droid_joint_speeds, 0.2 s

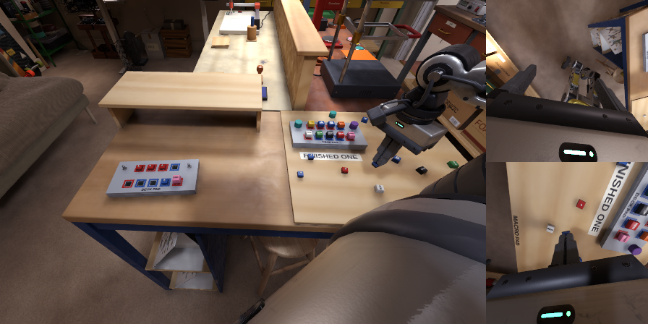R joints 98 123 -101 124 -96 89 -79, 192 -494 81, 0 0 -100, 99 -17 0, 2. L joints 154 77 -117 118 -60 115 -118, 290 340 315, 0 0 -100, 30 -96 0, 110. Torso joints 419. Base. Head -34 49. Camera 104 -44 440, 55 -37 -75, -56 -83 0

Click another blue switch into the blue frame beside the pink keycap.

[0.05, -0.96, -0.02, -0.10, 0.14, 0.02, 1.04, 1.00, 0.01, -0.02, 0.01, -0.02, 0.02, 0.02, 0.00, 0.00, -0.009, 0.000, 0.000, 0.00, 0.00, 0.00]
